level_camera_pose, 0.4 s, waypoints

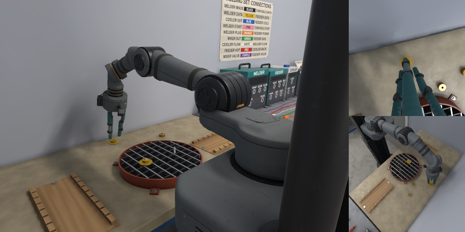R -278 389 991, -17 96 21, 33 -15 93, 36. Base. Camera 440, 0 30 95, 100 1 0
R430597498483596521533485593036 B500500500

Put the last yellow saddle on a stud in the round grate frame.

R429605500483596522533485593036
